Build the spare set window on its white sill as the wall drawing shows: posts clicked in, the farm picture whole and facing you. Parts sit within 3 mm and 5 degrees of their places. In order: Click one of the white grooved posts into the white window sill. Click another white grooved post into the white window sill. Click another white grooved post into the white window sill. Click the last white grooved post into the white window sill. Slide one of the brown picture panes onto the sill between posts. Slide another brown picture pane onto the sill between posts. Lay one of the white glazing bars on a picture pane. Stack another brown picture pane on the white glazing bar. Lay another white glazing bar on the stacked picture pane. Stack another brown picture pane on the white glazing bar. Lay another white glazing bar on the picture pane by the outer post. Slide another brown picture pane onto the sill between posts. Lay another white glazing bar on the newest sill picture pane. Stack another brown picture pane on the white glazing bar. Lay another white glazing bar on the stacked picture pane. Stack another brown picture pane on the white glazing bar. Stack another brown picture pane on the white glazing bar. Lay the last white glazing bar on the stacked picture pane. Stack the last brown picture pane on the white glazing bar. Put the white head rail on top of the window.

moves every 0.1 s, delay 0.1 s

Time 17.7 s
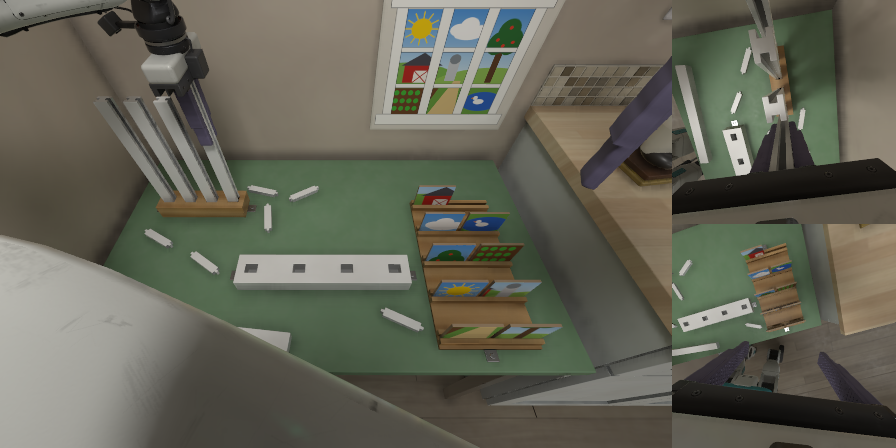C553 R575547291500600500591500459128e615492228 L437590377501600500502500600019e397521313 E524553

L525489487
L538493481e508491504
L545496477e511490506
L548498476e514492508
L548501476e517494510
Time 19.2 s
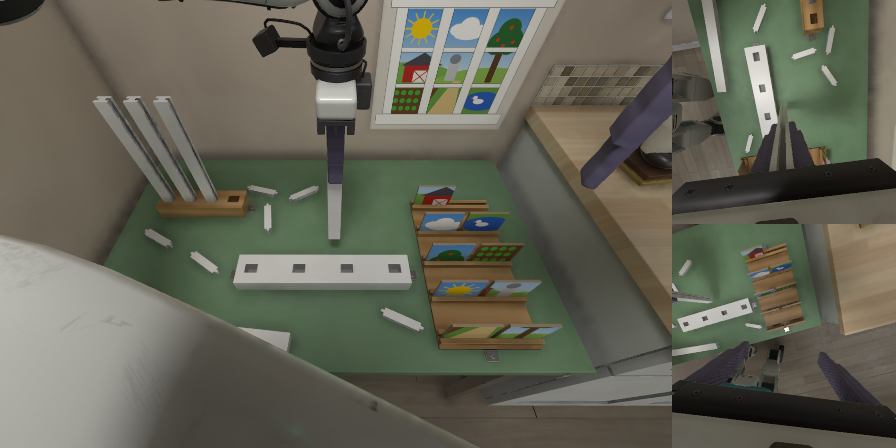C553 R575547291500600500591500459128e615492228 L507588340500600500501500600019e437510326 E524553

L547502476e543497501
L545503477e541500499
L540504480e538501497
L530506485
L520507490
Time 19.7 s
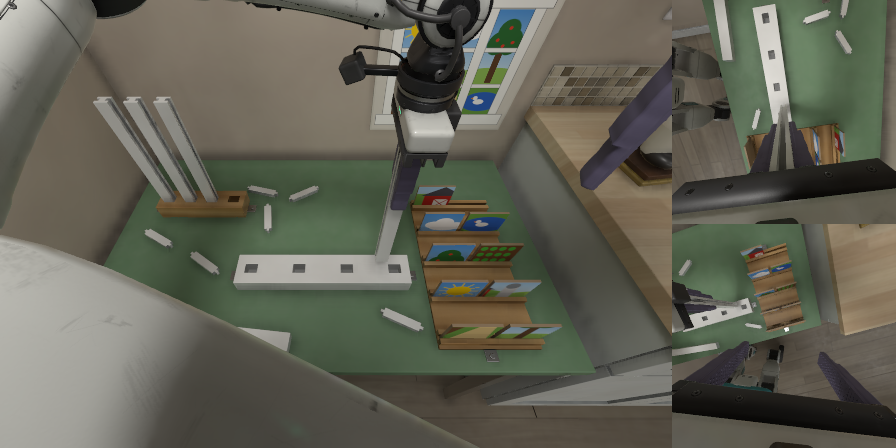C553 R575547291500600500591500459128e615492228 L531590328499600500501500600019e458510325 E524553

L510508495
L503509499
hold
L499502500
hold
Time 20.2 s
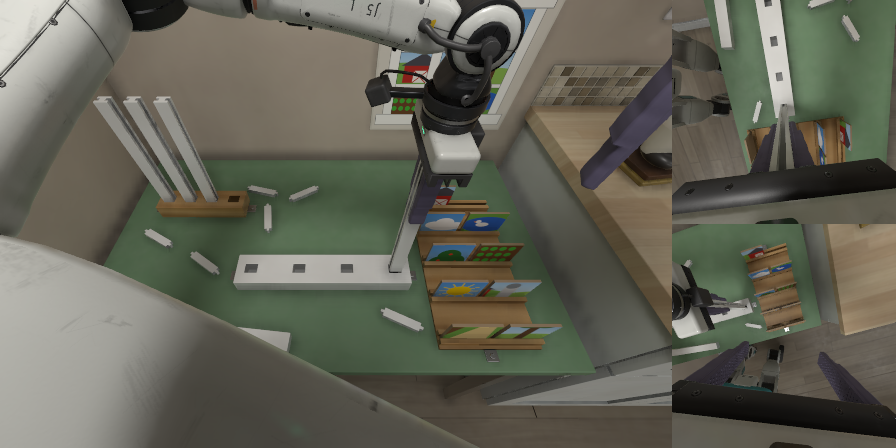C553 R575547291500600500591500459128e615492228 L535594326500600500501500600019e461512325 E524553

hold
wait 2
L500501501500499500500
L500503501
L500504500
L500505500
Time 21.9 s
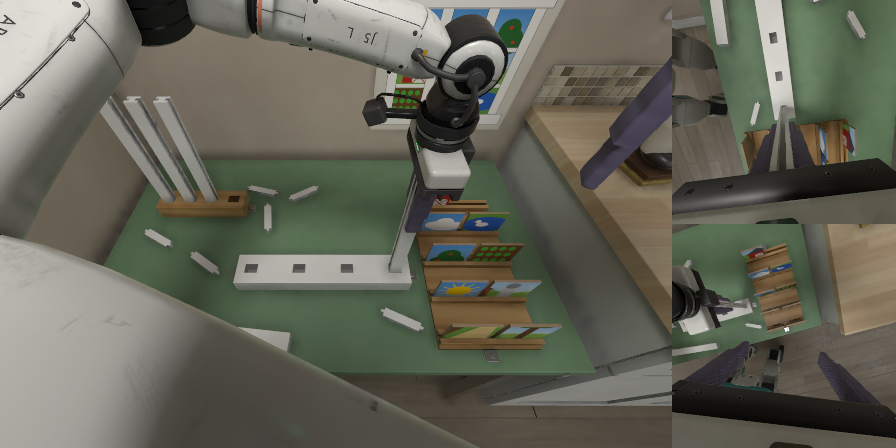C553 R575547291500600500591500459128e615492228 L535601326500600500500500600019e462516326 E524553

L500505500
L500506500
L499508500
L499508500
hold
L499506500
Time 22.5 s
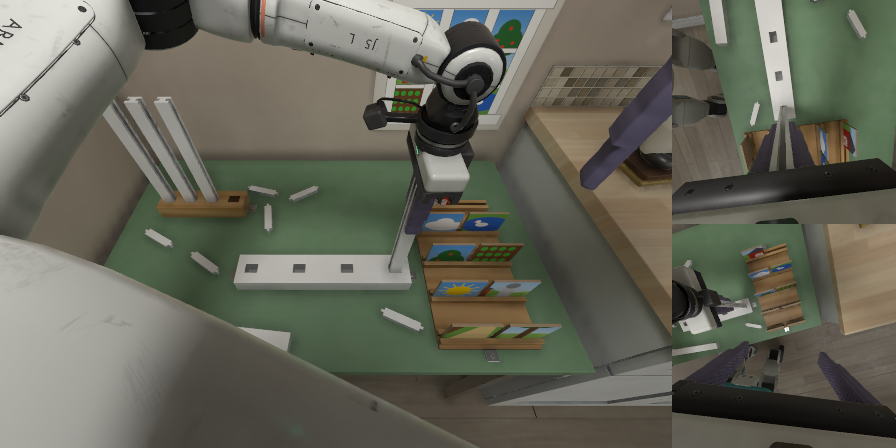C553 R575547291500600500591500459128e615492228 L535601326500600500500500600019e462516326 E524553

L499504500
L500501500
L500499500
hold
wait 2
L500495500
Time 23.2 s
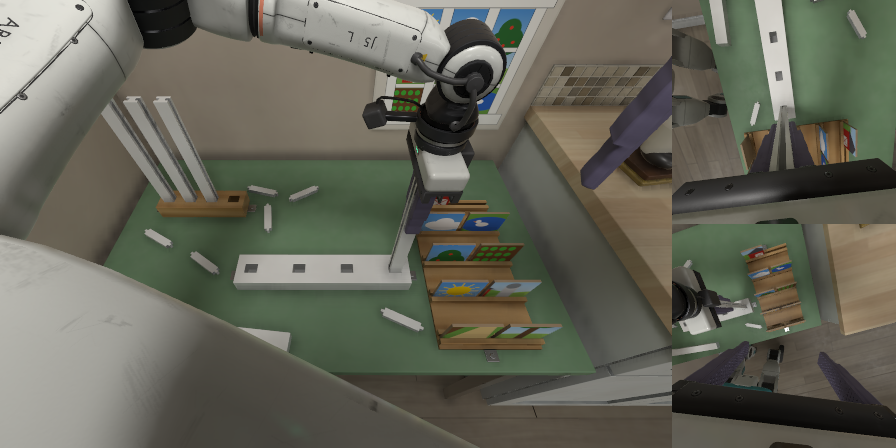C553 R575547291500600500591500459128e615492228 L535601326500600500500500600019e462516326 E524553

L500491500
L500488500
L500487500
L500488500
L500491500
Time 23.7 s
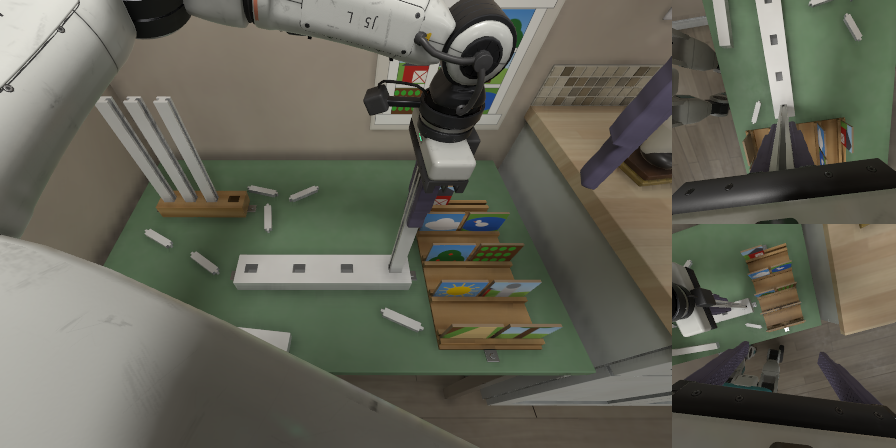C553 R575547291500600500591500459128e615492228 L535595326500600500500500600019e461513326 E524553

L500495500
hold
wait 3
L500501501
L500503501
L500505500
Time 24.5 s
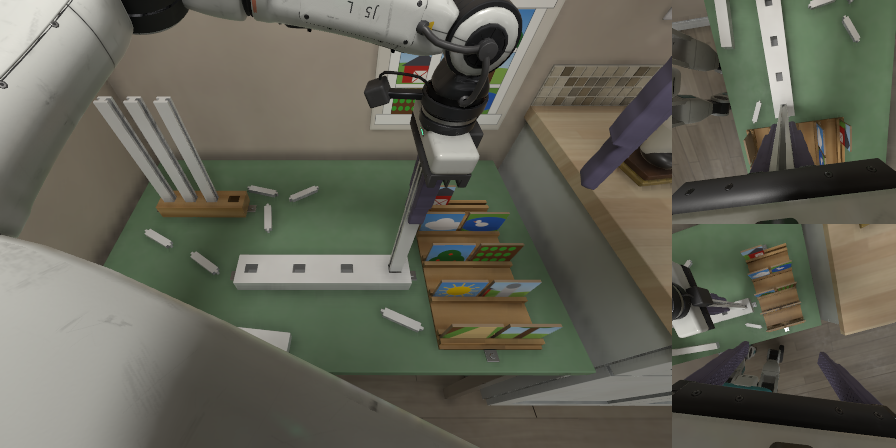C553 R575547291500600500591500459128e615492228 L535594326500600500500500600019e461513326 E524553

L500506500
L499506500
L499505500
L500505500
L500505500
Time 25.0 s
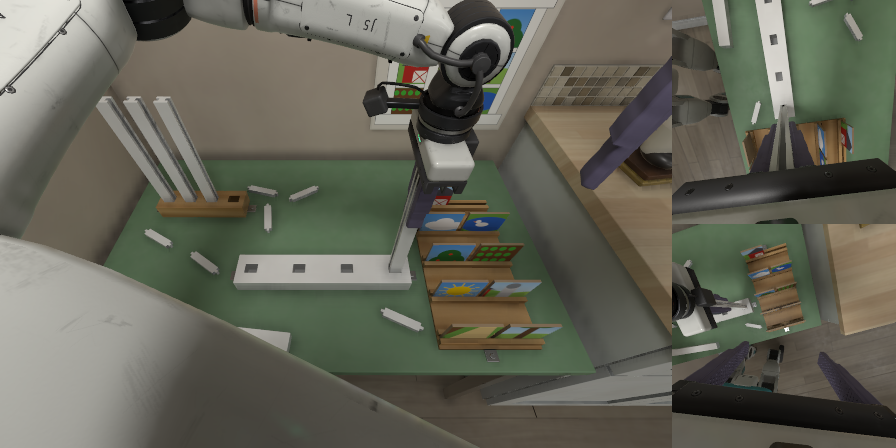C553 R575547291500600500591500459128e615492228 L535597326500600500500500600019e461514326 E524553

L500505500
L500505500
L500505500
L500505500
L500505500
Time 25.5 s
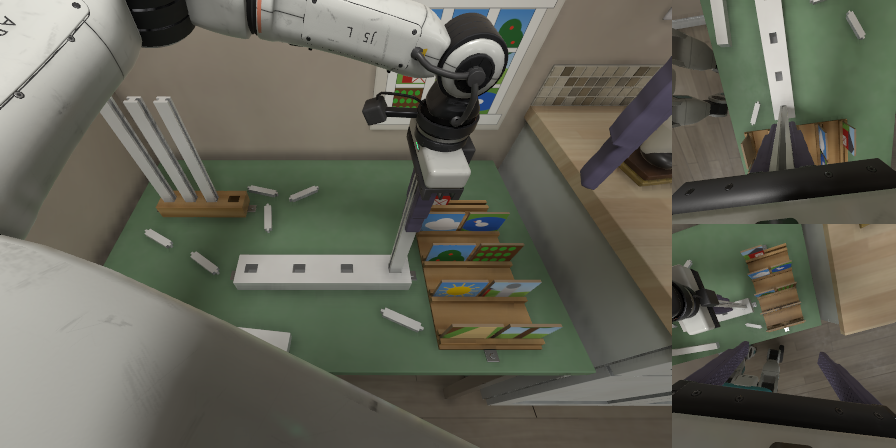C553 R575547291500600500591500459128e615492228 L535600326500600500500500600019e461516326 E524553

L500505500
L500506500
L500507500
L499509500
Le501501500
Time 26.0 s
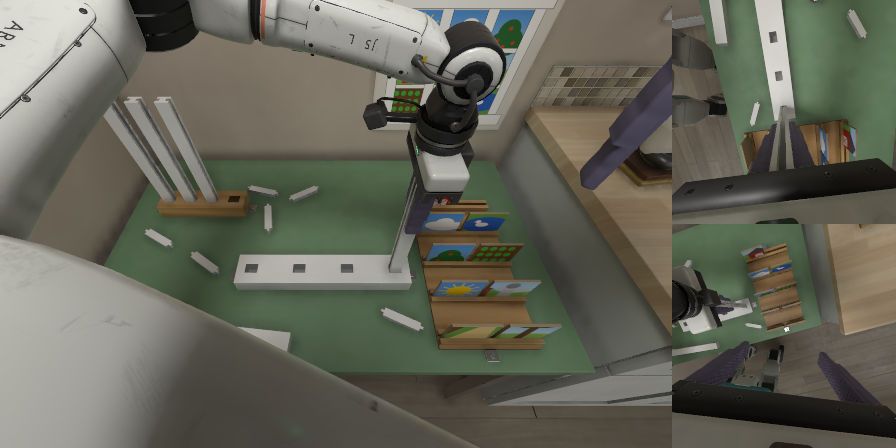C553 R575547291500600500591500459128e615492229 L535601327500600500500500600019e462517327 E524553

hold
L499506500
L499503500
L499501501
L500499500
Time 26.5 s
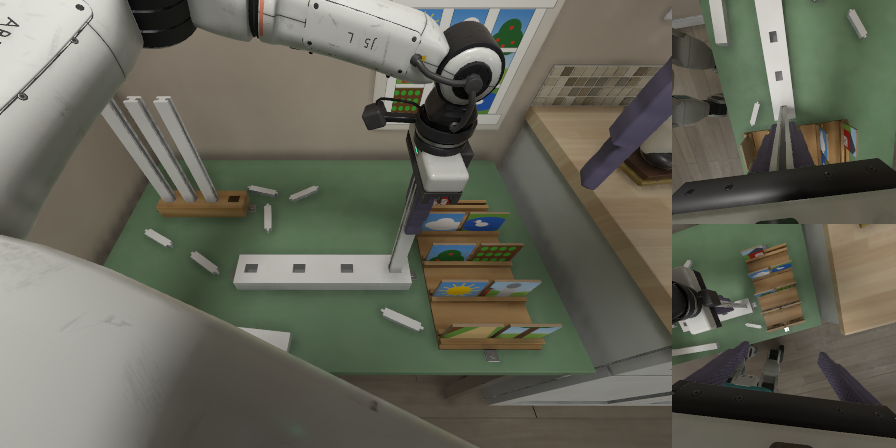C553 R575547291500600500591500459128e615492228 L535601326500600500500500600019e462516326 E524553

L500498500
hold
hold
L500498500500500501526
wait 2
L499499500
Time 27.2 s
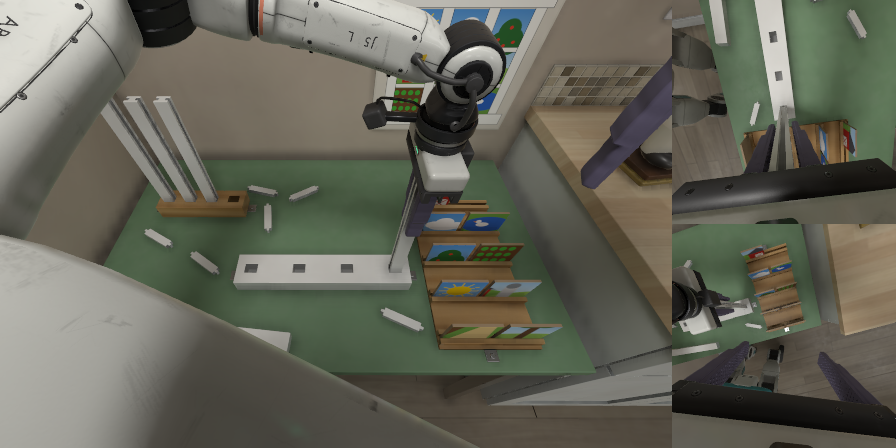C553 R575547291500600500591500459128e615492228 L535601326500600500500500600046e462515326 E524553

hold
hold
L496500500
L489499500
L483498501
L479497503
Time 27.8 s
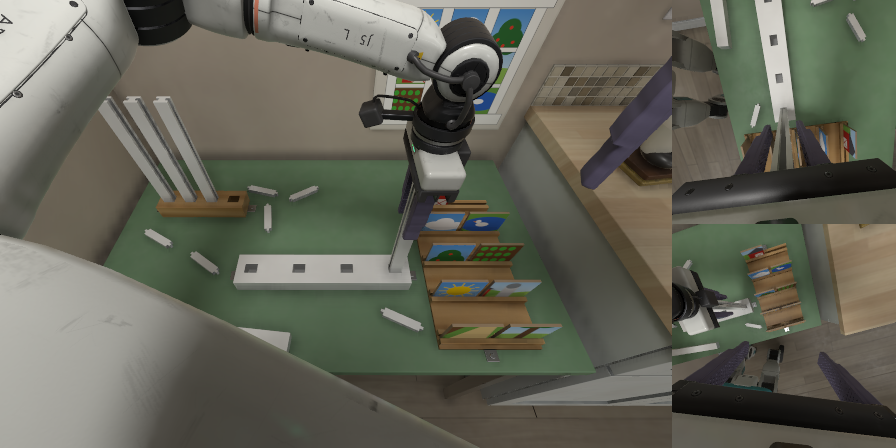C553 R575547291500600500591500459128e615492228 L531600326500600500500500600045e458515327 E524553

L475498508
L471499515
L464500520
L456500524e458499499
L452499526e454499496
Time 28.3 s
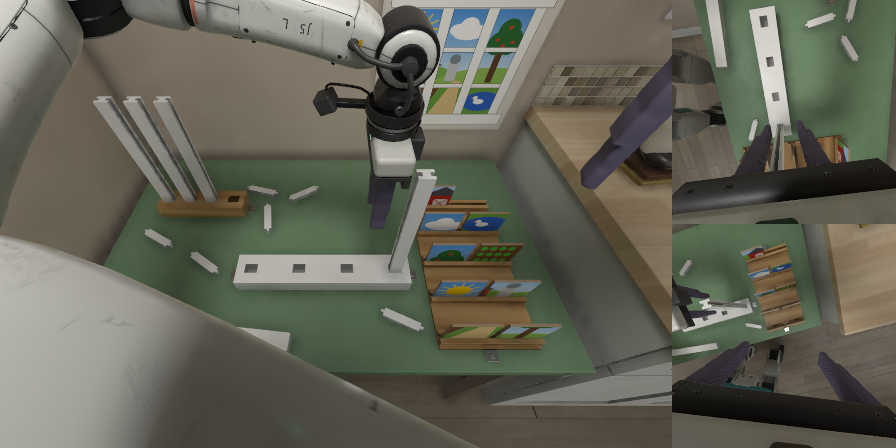C553 R575547291500600500591500459128e615492228 L515600334500600500500500600045e440514328 E524553

L451499526e456502494
L450500525e457505492
L450500525e460505490
L451500525e462505488
L451500526e467506488
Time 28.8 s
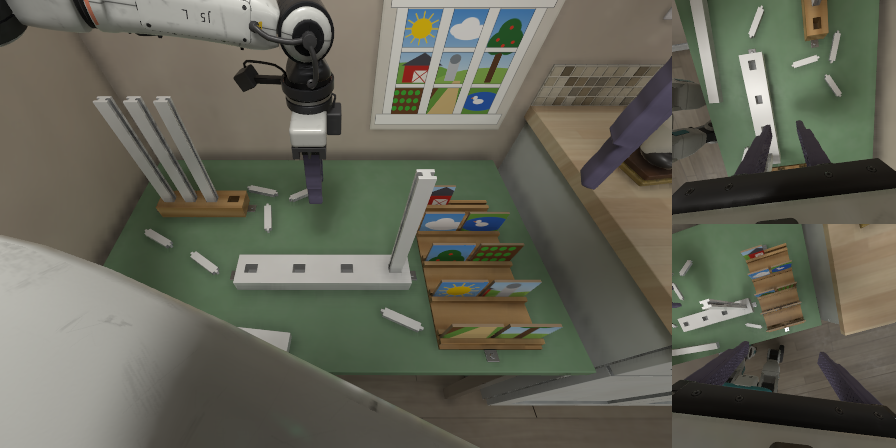C553 R575547291500600500591500459128e615492228 L488599348500600500500500600045e416517323 E524553

L451500526e469507487
L451500526500500500500e472508487
L450500526e476505487
L450500526e479507488
L452500526e483508490
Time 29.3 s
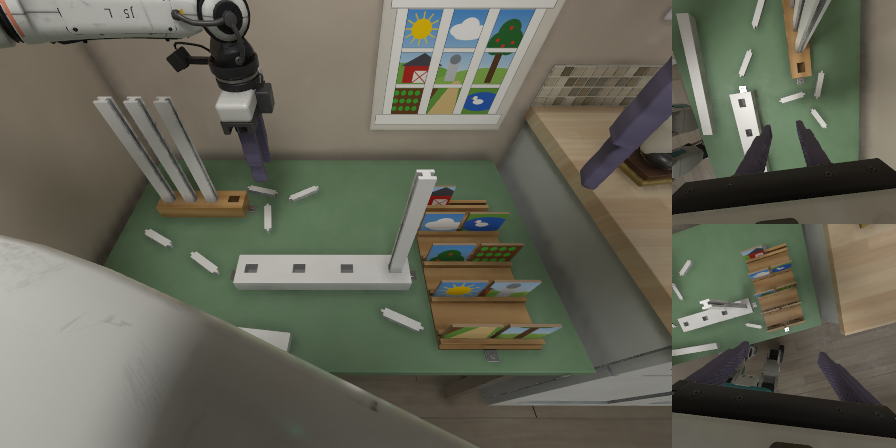C553 R575547291500600500591500459128e615492228 L461599363501600500500500600045e401521316 E524553

L452501526e487504491
L456501525
L464501522
L473502515
L482502507
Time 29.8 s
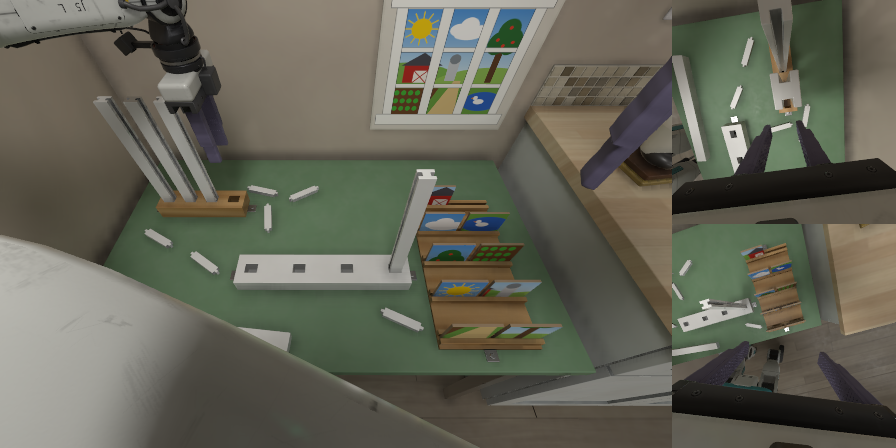C553 R575547291500600500591500459128e615492228 L437600376501600499500501600045e397523313 E524553

L490502502
hold
L499500500
hold
hold
L494501501500501500500
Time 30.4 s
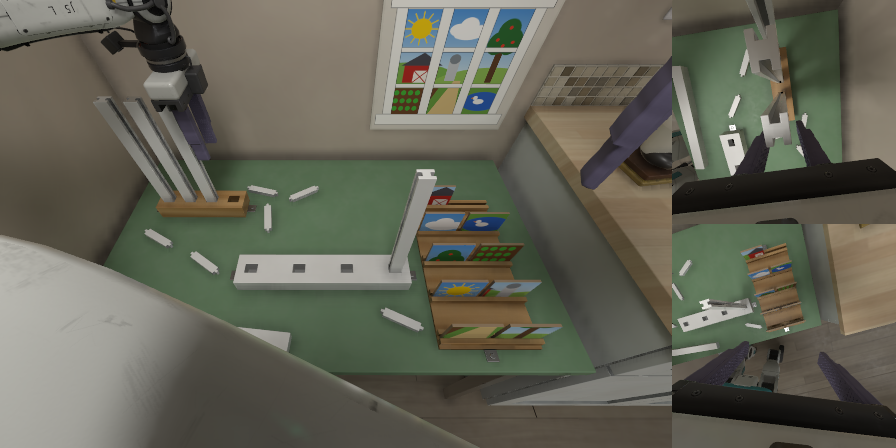C553 R575547291500600500591500459128e615492228 L434600377500600500500500600045e396524312 E524553

L487502501
L481503500500501500500
L478503500
L482502500
L488501500
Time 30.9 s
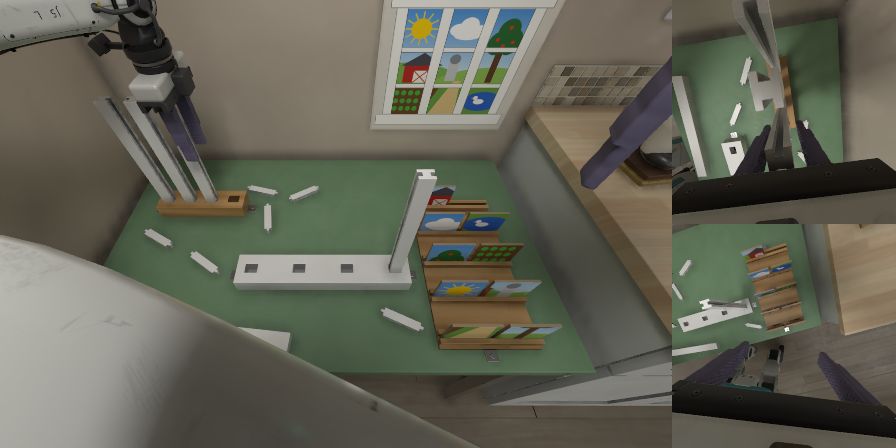C553 R575547291500600500591500459128e615492228 L425602377500600500502500600045e393525310 E524553

L494501500
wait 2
L500500500500500500460
L500500500500500500460
L499500501500500500460
hold
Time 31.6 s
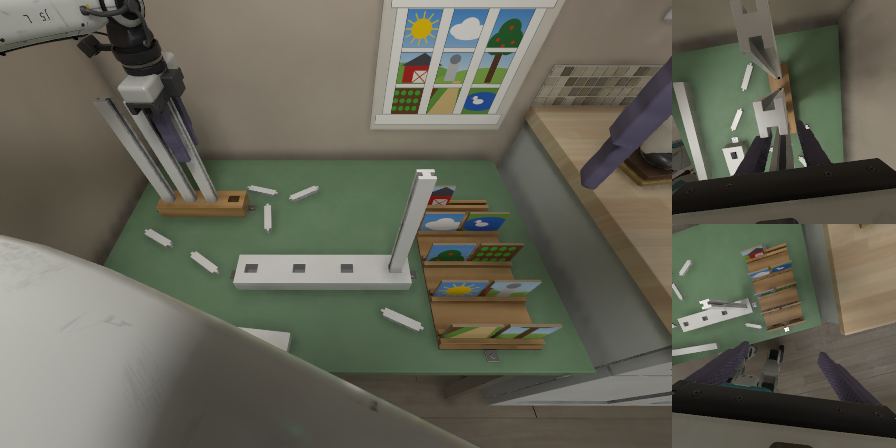C553 R575547291500600500591500459128e615492228 L423602377500600500502500600045e392526309 E524553

L500500500500500500463
hold
hold
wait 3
L500493500
L500484500
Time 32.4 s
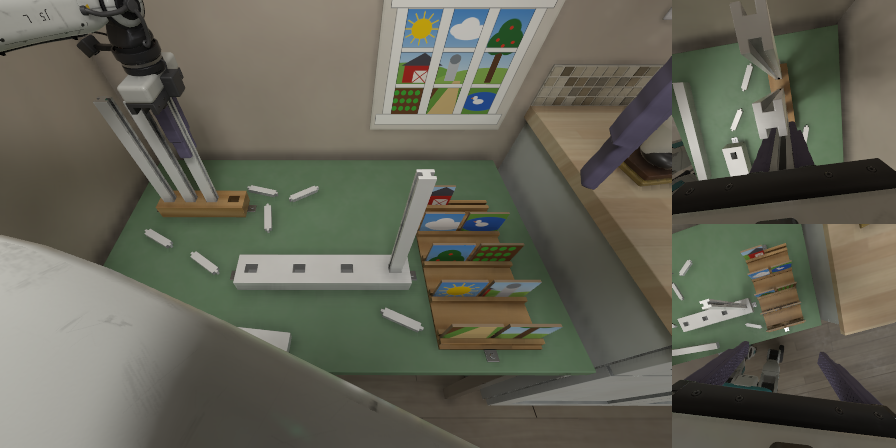C553 R575547291500600500591500459128e615492228 L422602377500600500502500600019e392525309 E524553

L501475500
L501469499
L505473497
L512481493
L525489485e501493500
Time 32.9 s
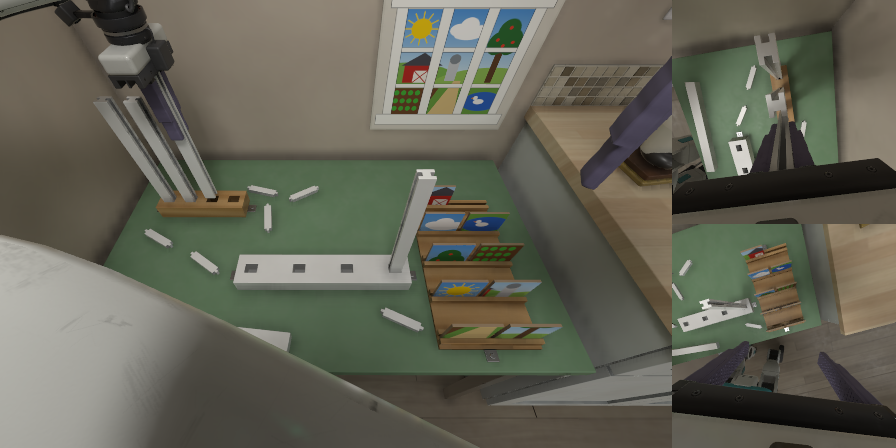C553 R575547291500600500591500459128e615492228 L424588376500600500502500600019e392523308 E524553

L537493479e501492499
L544497474
L547499473
L547501473
L547502473
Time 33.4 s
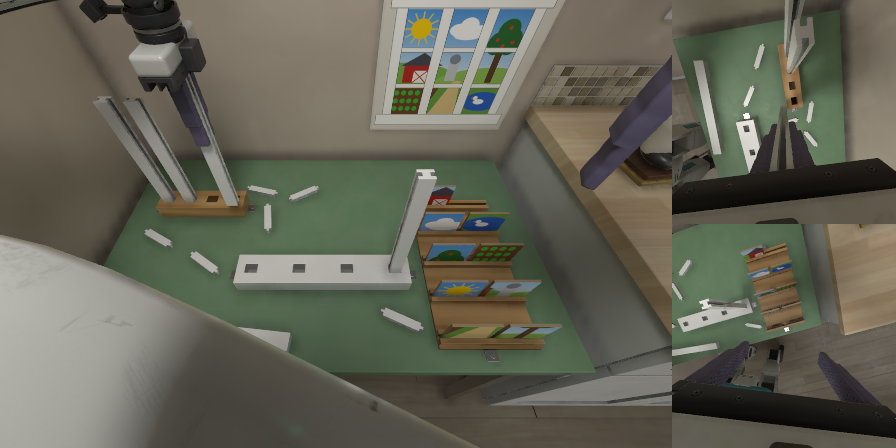C553 R575547291500600500591500459128e615492228 L446586364500600500502500600019e394519310 E524553

L547502472
L547502472e519490512
L547502473e522488513
L546502473e526489514
L546502473
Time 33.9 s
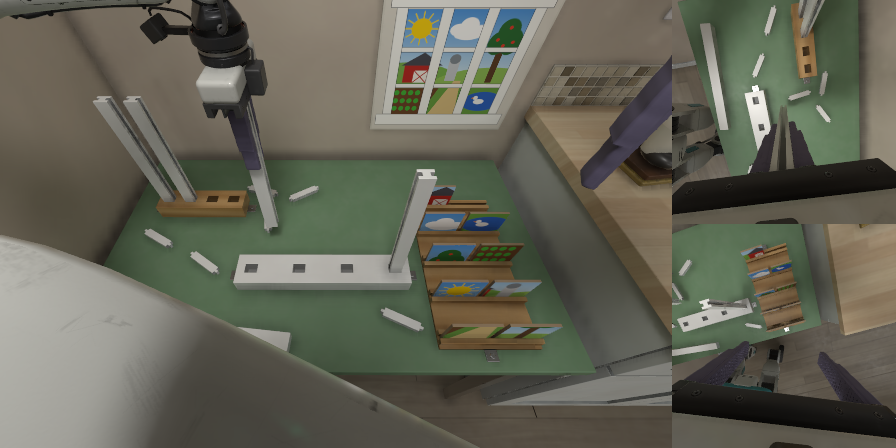C553 R575547291500600500591500459128e615492228 L471587348500600500502500600019e406514317 E524553

L546502473500499499500
L547502473
L546503473
L544504475e538491510
L539505477
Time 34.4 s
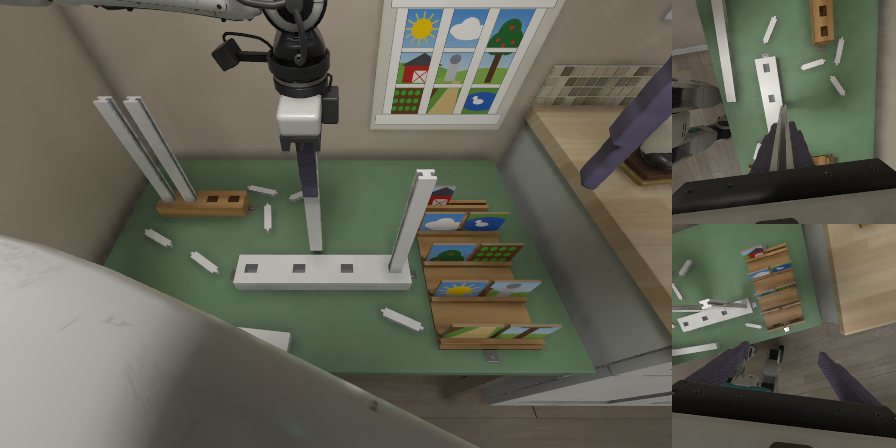C553 R575547291500600500591500459128e615492228 L497589333500600500501500600019e425510324 E524553

L530505483
L519507489
L510508495
L503509498
hold
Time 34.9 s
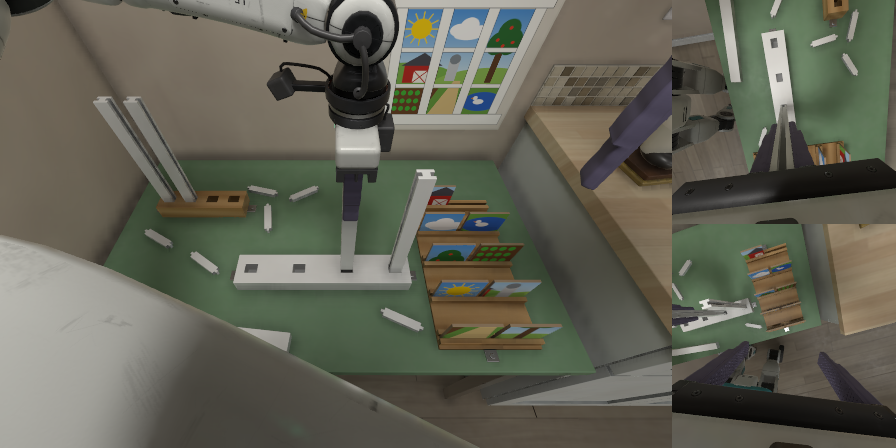C553 R575547291500600500591500459128e615492228 L509593326500600500501500600019e435510326 E524553

hold
hold
L500500500
L500501501
L499501501
L499503500
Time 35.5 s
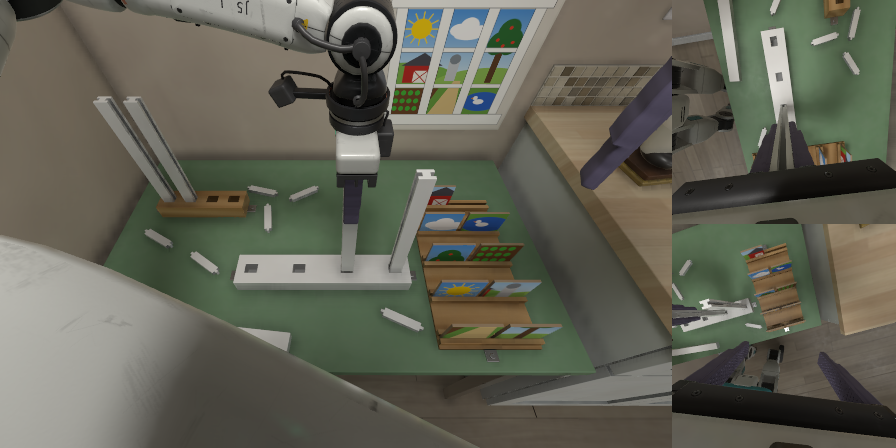C553 R575547291500600500591500459128e615492228 L508594327500600500501500600019e435511326 E524553

L500505500
L500505500
L500505500
L500505500
L500505500
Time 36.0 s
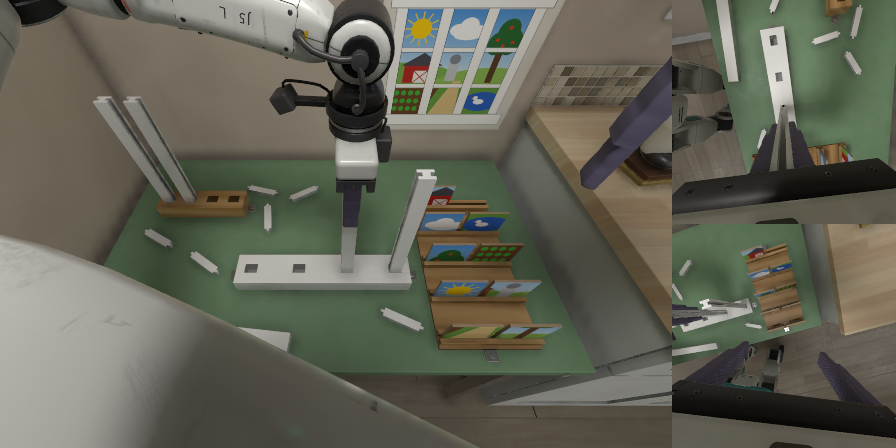C553 R575547291500600500591500459128e615492228 L508597326500600500501500600019e435512326 E524553

L500505500
L500506500
L500506500
L500505500
L500504500
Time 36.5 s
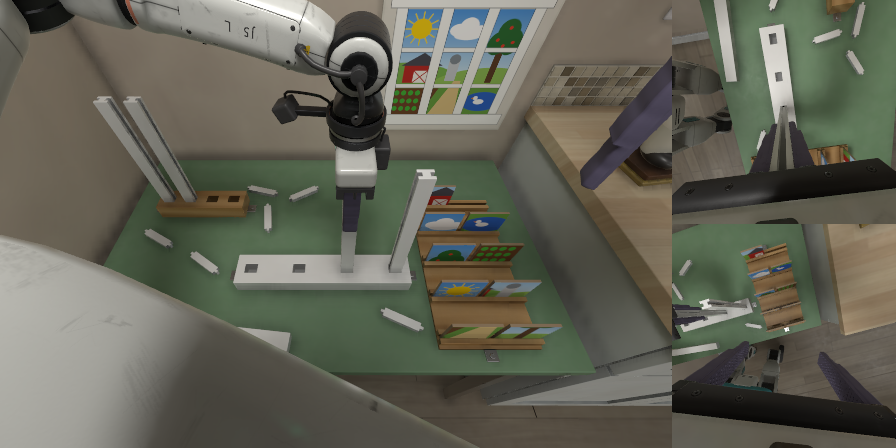C553 R575547291500600500591500459128e615492228 L508600327500600500501500600019e435513327 E524553

L500505500
L500505500
L500505500
L500507500
L499509500
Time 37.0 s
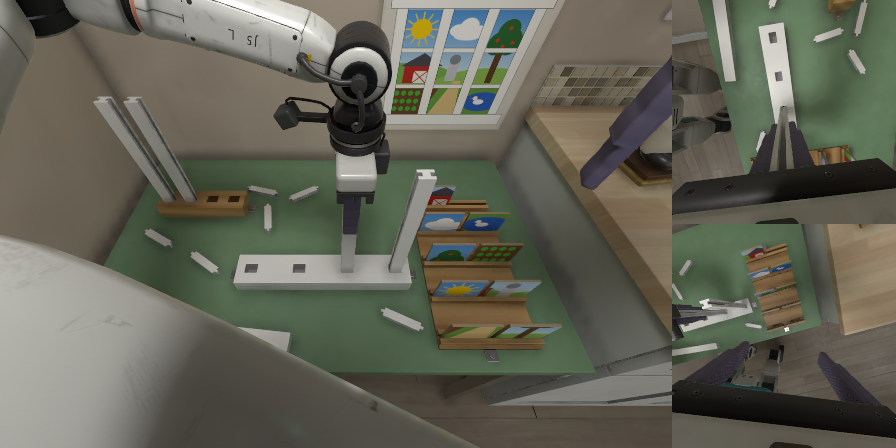C553 R575547291500600500591500459128e615492229 L508601327500600500501500600019e436514327 E524553

L499509500
hold
L499506500
L499503500
L500501500
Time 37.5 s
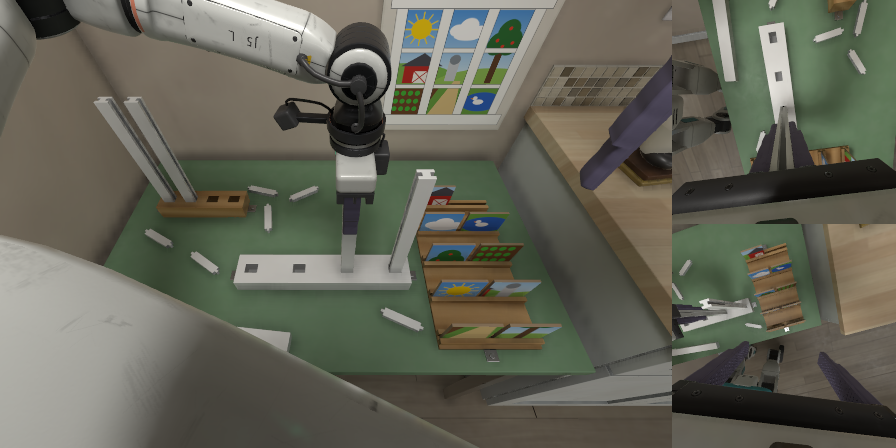C553 R575547291500600500591500459128e615492228 L508602327500600500501500600019e436514327 E524553

L500499500
L500498500
hold
hold
L500500500
hold
hold
hold
L500500500500500500526
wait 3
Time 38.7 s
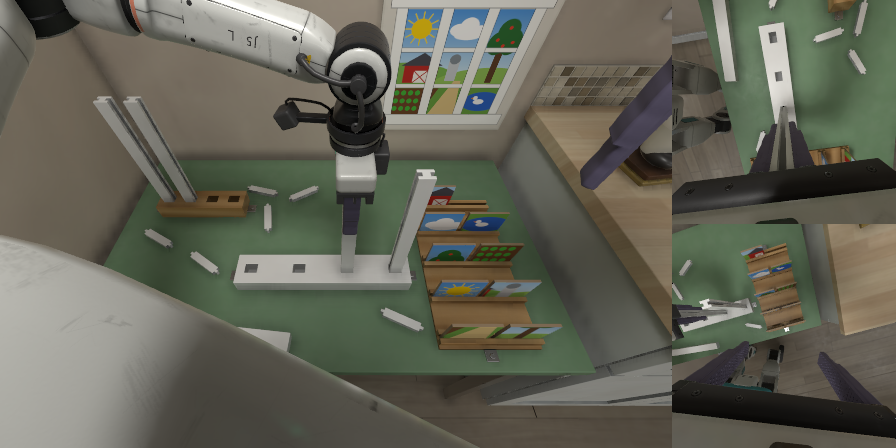C553 R575547291500600500591500459128e615492228 L508602327500600500501500600019e436514327 E524553

hold
hold
L497499500
L491498500
L485497500
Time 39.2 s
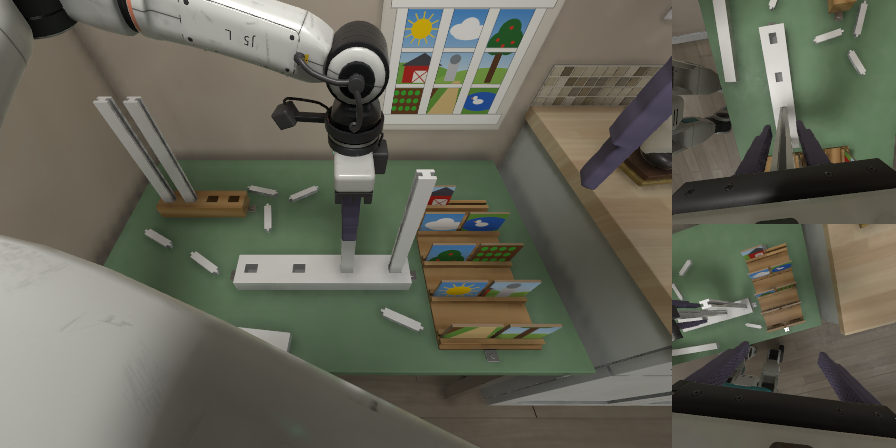C553 R575547291500600500591500459128e615492228 L506601327500600500501500600045e434514327 E524553

L481496501
L479497505
L477499511
L473500517
L465500523
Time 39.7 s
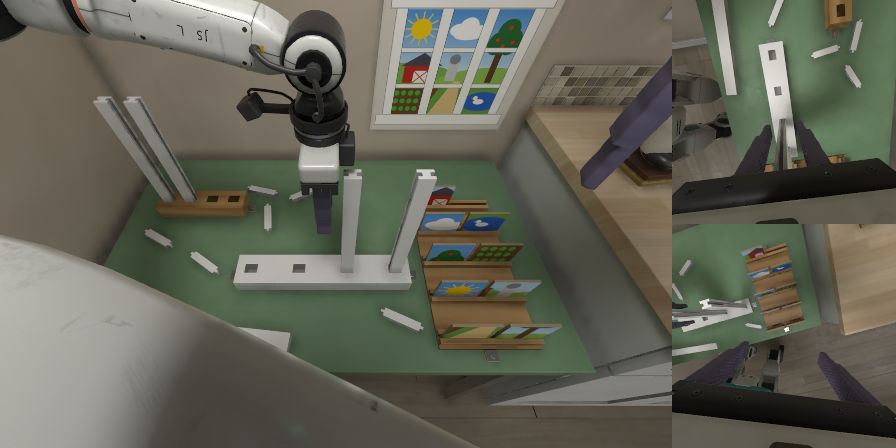C553 R575547291500600500591500459128e615492228 L494600331501600500501500600045e421515324 E524553

L459500527
L456499528e466505485
L456499527e469504484
L456500527e473506485
L456500527
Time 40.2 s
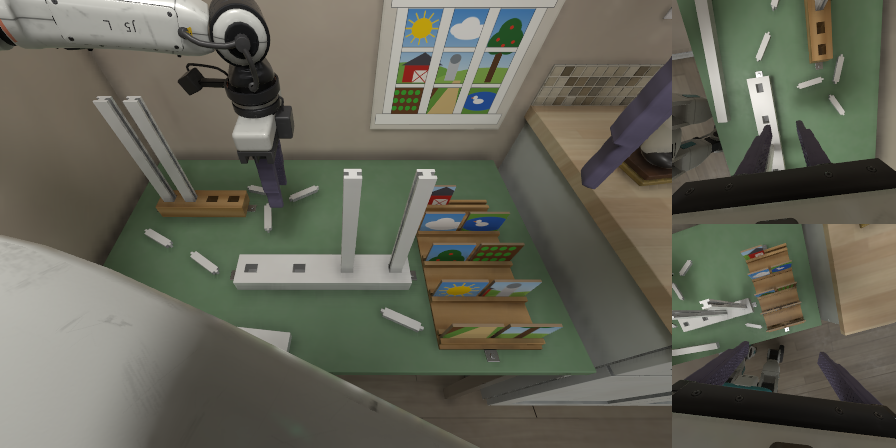C553 R575546291500600500591500459128e615492228 L471599346501600500501500600045e403519316 E524553

L456499527
L456500527
L456500527
L456500527
L456500527
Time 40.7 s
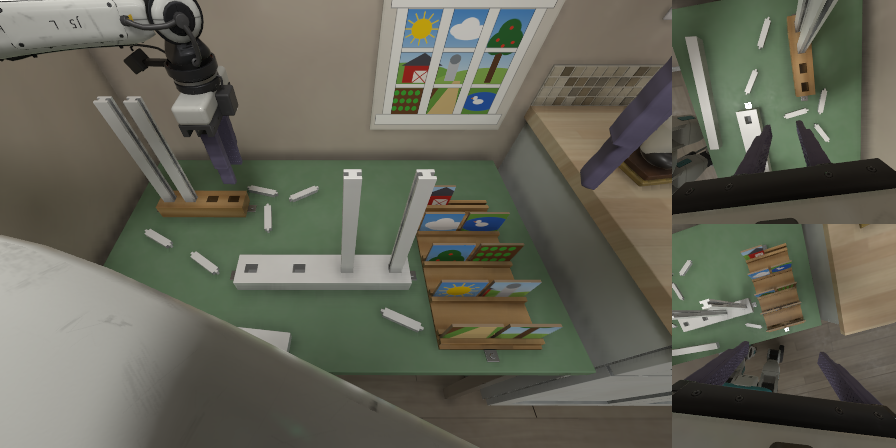C553 R575547291500600500591500459128e615492228 L447599361501600500501500600045e393524309 E524553

L457501527
L458501527e498500498
L461501525e501498501
L468501521
L476502515
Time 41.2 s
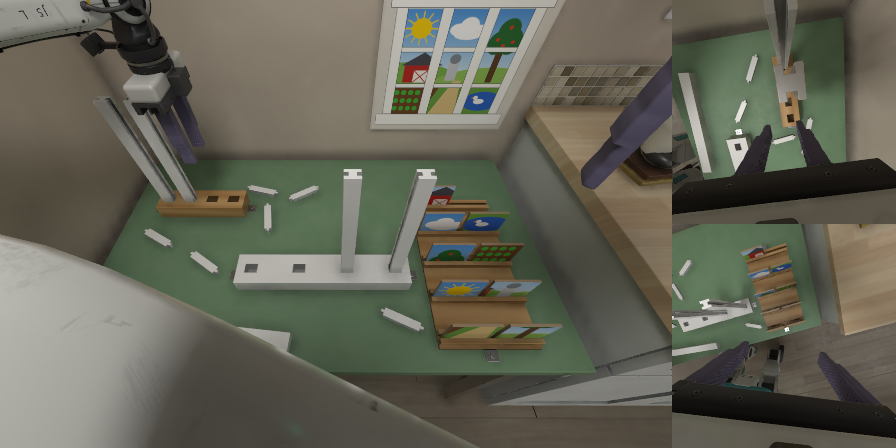C553 R575547291500600500591500459128e615492228 L425600375501600499501501600045e391525308 E524553

L484501508
L490501503
hold
hold
hold
